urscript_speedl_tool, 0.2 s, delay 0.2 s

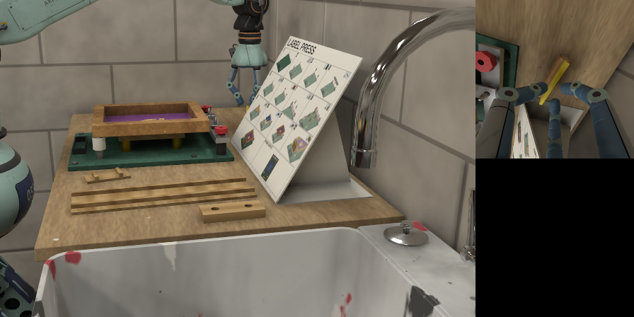R 32 301 1457, 0 100 -1, 100 0 -1, 23, tips 0 -21 146, 16 9 146, -16 9 146. Base. Camera 391, 0 30 95, 100 -1 0

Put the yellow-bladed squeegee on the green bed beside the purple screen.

speedl(in_tool([0.000, 0.002, 0.001, 0.00, 0.00, 0.00]), a=5)
rq_move(205)
set_thumb([0.000, 0.000, 0.000])
set_index([0.000, 0.000, 0.000])
set_middle([0.000, 0.000, 0.000])
set_base([0.000, 0.000, 0.00])
